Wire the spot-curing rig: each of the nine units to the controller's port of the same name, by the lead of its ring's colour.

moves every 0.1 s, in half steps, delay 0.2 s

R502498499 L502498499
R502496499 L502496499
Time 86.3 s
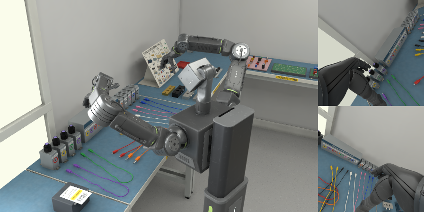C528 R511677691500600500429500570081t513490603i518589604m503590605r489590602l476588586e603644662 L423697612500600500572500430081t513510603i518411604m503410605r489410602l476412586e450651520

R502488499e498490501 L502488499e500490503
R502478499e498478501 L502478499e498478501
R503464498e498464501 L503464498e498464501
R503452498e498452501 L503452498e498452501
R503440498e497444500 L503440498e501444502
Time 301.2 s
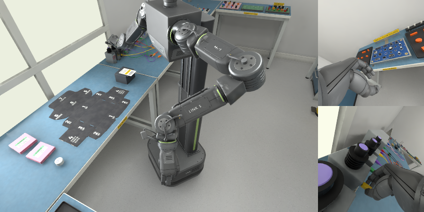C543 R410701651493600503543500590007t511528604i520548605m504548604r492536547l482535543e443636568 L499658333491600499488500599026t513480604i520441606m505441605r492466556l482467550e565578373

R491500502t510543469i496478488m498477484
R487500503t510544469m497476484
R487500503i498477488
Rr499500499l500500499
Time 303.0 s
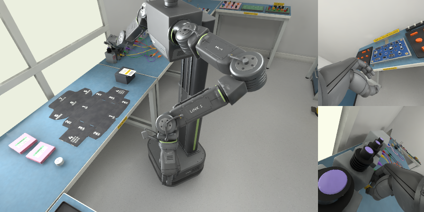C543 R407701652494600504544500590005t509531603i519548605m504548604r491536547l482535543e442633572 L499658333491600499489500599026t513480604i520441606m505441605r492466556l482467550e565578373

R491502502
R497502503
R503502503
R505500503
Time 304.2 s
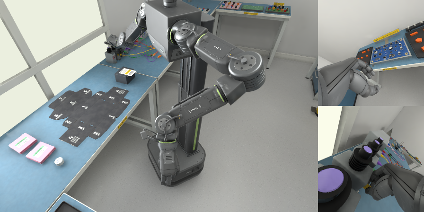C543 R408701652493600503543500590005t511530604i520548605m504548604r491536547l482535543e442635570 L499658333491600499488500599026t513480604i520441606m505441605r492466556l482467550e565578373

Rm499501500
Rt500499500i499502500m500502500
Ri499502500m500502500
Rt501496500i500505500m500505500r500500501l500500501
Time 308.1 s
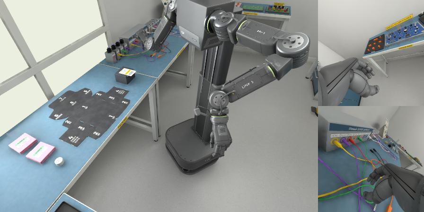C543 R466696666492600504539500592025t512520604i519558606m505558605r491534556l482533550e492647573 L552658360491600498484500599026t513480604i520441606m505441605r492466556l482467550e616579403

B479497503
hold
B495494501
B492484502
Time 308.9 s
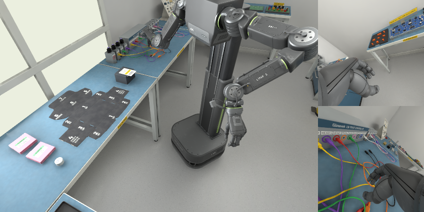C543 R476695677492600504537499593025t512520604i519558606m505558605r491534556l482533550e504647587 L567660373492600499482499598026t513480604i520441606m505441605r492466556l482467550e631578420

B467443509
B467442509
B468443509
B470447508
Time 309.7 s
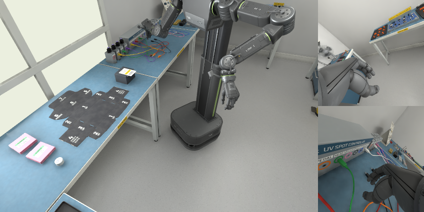C543 R471697724492600503533500595025t512520604i519558606m505558605r491534556l482533550e503647633 L576658425491600498477500597026t513480604i520441606m505441605r492466556l482467550e638578472

hold
hold
hold
hold
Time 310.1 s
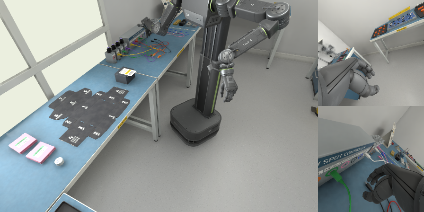C543 R470697733492600502532500595025t512520604i519558606m505558605r491534556l482533550e503647642 L578658435491600497476501597026t513480604i520441606m505441605r492466556l482467550e639578482

hold
hold
hold
hold
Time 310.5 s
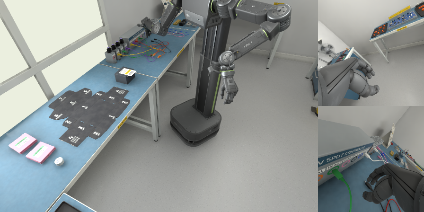C543 R470696731492600503532500595025t512520604i519558606m505558605r491534556l482533550e502647642 L578659433491600498476500597026t513480604i520441606m505441605r492466556l482467550e639578481

hold
Re508504504
Re534518519
Re561528535
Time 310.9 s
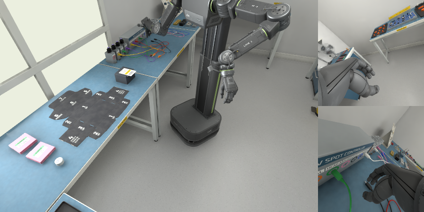C543 R470696732492600503532500595025t512520604i519558606m505558605r491534556l482533550e502647642 L578658434491600498476500597026t513480604i520441606m505441605r492466556l482467550e639578481

R503500503e582532551
Re588528562
R503500500t500499500m500501500e587520566
R504500483502492499500
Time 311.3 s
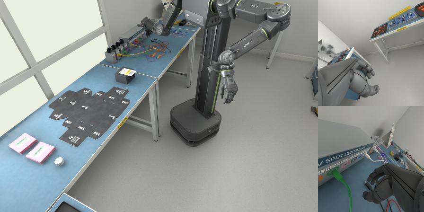C543 R470696732492600503532499595025t512520604i519558606m505558605r491534556l482533550e509650646 L578658434491600498477500597026t513480604i520441606m505441605r492466556l482467550e639578482

R506498466504484499500
R506492442507472499500
R507488424512464498500
R508486413514456498500
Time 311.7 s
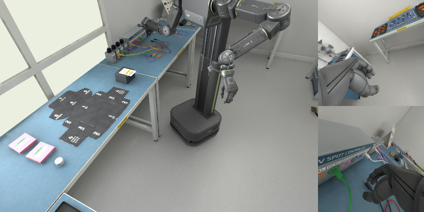C543 R470696730492600504529498596027t512519604i519558606m505559605r491534556l482533550e521653652 L578658434491600498476500597026t513480604i520441606m505441605r492466556l482467550e639579481

R510486406514454498500
R512488406513452500500e603514458
R514490408513452500500e618506485
R515494409511450501500e627496511
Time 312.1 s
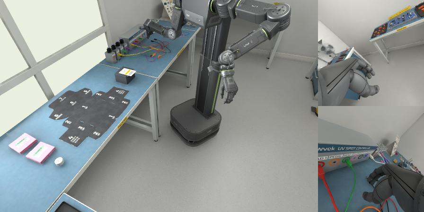C543 R471694718492599510509491599027t512519604i519558606m505559605r491534556l482533550e532657644 L578658433491600498476500597026t513480604i520441606m505441605r492466556l482467550e639579481

R515498409510450502500e628486528
R516502411507450502500e624476542
R518504412505450503500e617468556
R520504415504448502500e606460567
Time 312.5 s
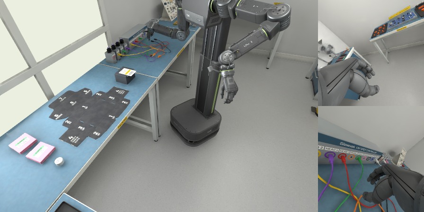C543 R473692704489598515483484597027t512519604i519558606m505559605r491534556l482533550e550658642 L578658433491600498476500597026t513480604i520441606m505441605r492466556l482467550e639578481

R521504417501448502500e597454578
R524502423500448500500e584448581
R525502424497448500500e571444584
R526502431496448498500e559440586
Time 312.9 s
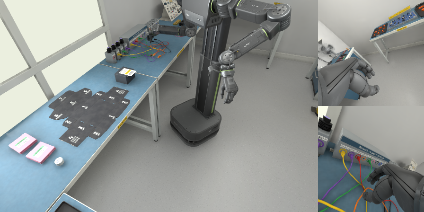C543 R475692690484598515458480589027t512519604i519558606m505559605r491534556l482533550e567652651 L578659433491600498476500597026t513480604i520441606m505441605r492466556l482467550e639578481

R528504434493450495500e550440581
R531504443491450492500
R533506452487452488500
R534510463484454484500
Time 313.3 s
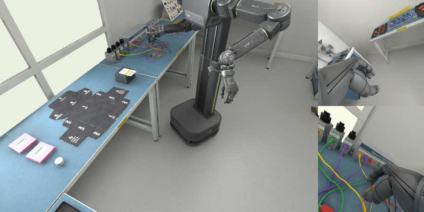C543 R479692679481598509436481574027t512519604i519558606m505559605r491534556l482533550e577644664 L578658434491600498476500597026t513480604i520441606m505441605r492466556l482467550e639579481

R535518473483458480500
R531518484486466480500
R525518492489474483500
R516512497493484488500
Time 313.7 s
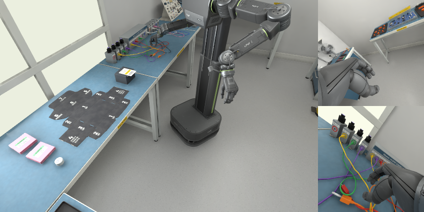C543 R485694671487599498419491557027t512519604i519558606m505559605r491534556l482533550e581635674 L578659433491600498476500597026t513480604i520441606m505441605r492466556l482467550e639578481

hold
hold
R501502502499498498500
hold
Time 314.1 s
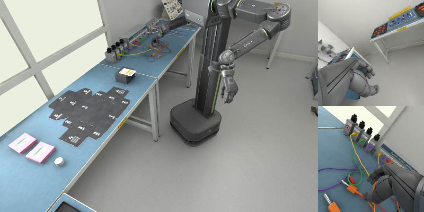C543 R488696670495600493412499548027t512519604i519558606m505559605r491534556l482533550e580630681 L578658434491600498477500597026t513480604i520441606m505441605r492466556l482467550e639578481

hold
hold
R497522503t500501500
R494544502500502500500
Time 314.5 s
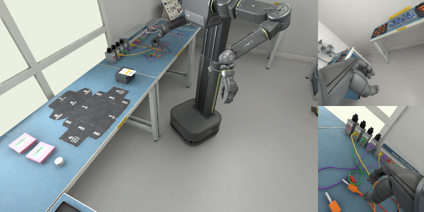C543 R488696670496600492412500547027t512519604i519558606m505559605r491534556l482533550e580630682 L578658434491600498476500597026t513480604i520441606m505441605r492466556l482467550e639578481

R493560504
R493562504500504500500
R496556501
R497550500e488520486
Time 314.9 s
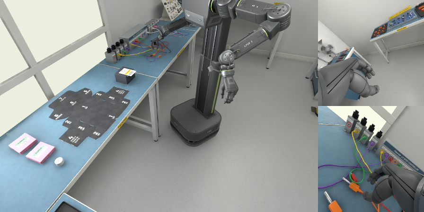C543 R488702670496600492412500548026t512520604i519558606m505559605r491534556l482533550e579632680 L578658434491600498477500597026t513480604i520441606m505441605r492466556l482467550e639578481

R499540496e488514495
R498532491e486510499
R497520484e487506500
R496510480e488504502
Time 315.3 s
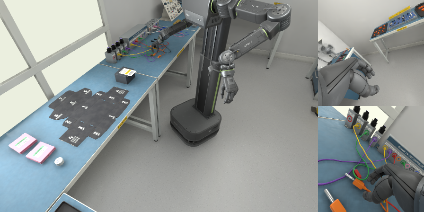C543 R487710670496600492413500549026t512520604i519558606m505559605r491534556l482533550e577636677 L578658434491600498477500597026t513480604i520441606m505441605r492466556l482467550e639579481

R501504476e494500502
R508502478e501496504
R516502479i501499500e507494505
R520502483e509492505
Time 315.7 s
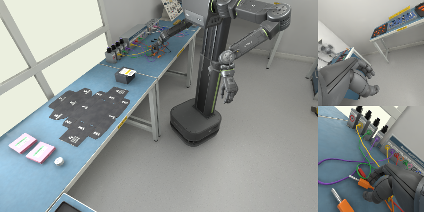C543 R487712667496600493413500549026t512520604i519559606m505559605r491534556l482533550e575637677 L578658434491600498476500597026t513480604i520441606m505441605r492466556l482467550e639578481

R520506486e508494501
R515510490
R509512495
Rm500499500
